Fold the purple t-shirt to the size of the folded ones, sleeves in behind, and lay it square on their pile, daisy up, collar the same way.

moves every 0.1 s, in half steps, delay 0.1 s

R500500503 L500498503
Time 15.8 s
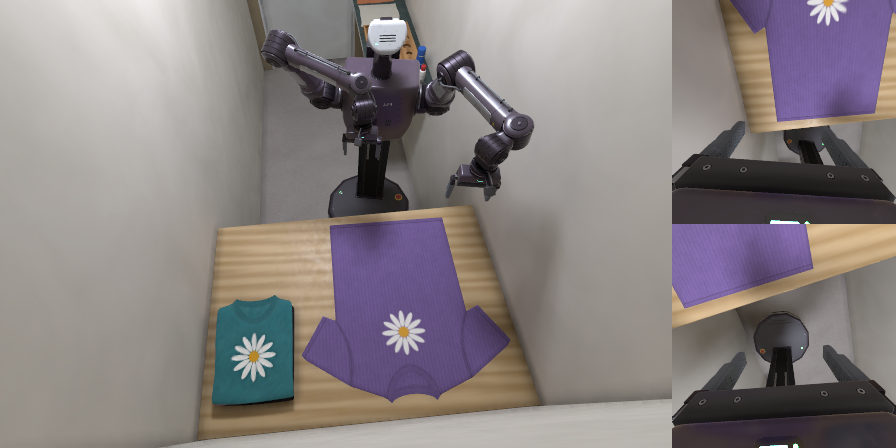C560 R517752469500600500401500511110e449666508 L598728402500600500401500512110e586668477

R500494503 L500494503
R500482503e501484499 L499484504e501488496
R500468503e501468496 L499470504e496470496
R497458503e500458497 L499456504e504460496
R497450503e501456501 L499446504e518460496
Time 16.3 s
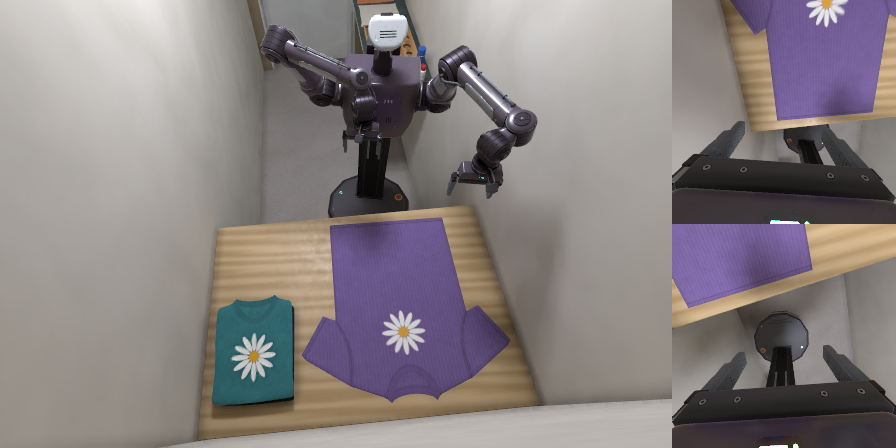C560 R517745469500600500401500511110e449660508 L598721402500600500401500512110e586662478

R500448503e501456501 L500448503e517460495
R501454501e501458499 L501456501e509462494
R500460503e503460497 L500460503e503462494
R499460501e503460497 L497460503e501462496
R499460501e501460496 L497460503e500462494
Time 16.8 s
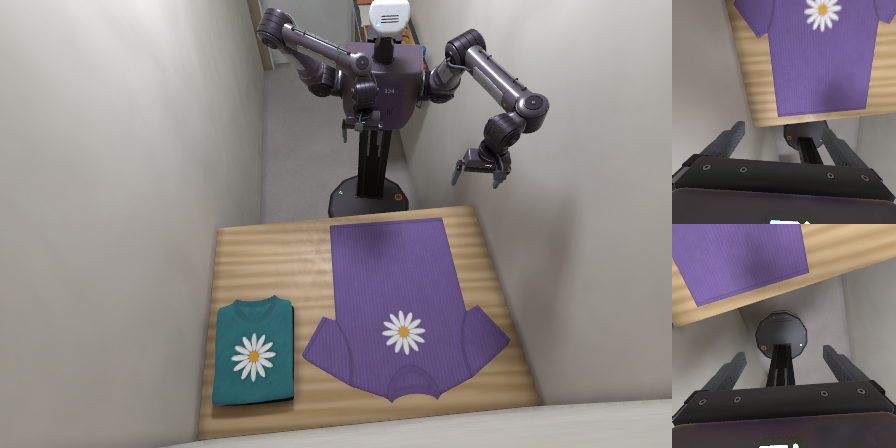C560 R517733469500600500401500511110e449648509 L598709401500600500401500512110e588650478

R500460503e501460496 L499458504e500462494
R500462503e501460496 L500462503e500462494
R500470503e502462493 L500470503e489464494
R499484504e502478493 Le490480493
L499496504
